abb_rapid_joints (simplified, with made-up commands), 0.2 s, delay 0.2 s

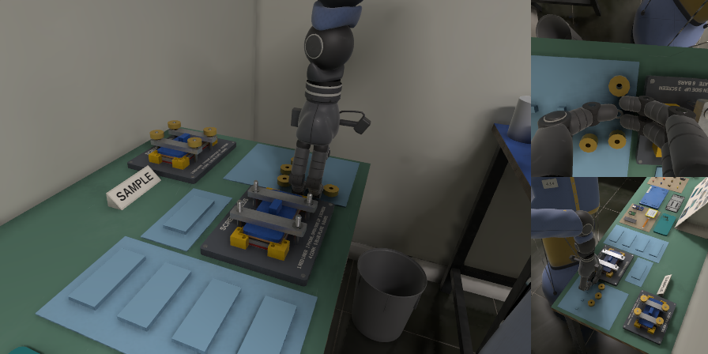R joints 110 23 -114 127 -66 6 62, 560 -26 810, -1 0 -100, -64 77 1, 2, tips 0 -14 158, 15 9 159, -15 12 160. Torso joints 563. Camera 114 341 1157, 75 -44 -50, -49 -87 4
MoveAbsJ [110.3,22.5,-114.3,127.2,-65.9,5.5,62.2], v10, fine, tool0;
g_MoveTo 2.4;
Set_thumb [0.0,-14.4,157.9];
Set_index [15.2,8.9,159.0];
Set_middle [-15.2,12.2,160.4];
Set_torso [562.9];

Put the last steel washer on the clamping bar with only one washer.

MoveAbsJ [110.9,22.7,-113.8,127.3,-66.2,6.3,62.2], v40, fine, tool0;
g_MoveTo 0.2;
Set_thumb [0.0,-11.5,156.9];
Set_index [15.2,7.9,159.2];
Set_middle [-15.2,7.2,159.1];
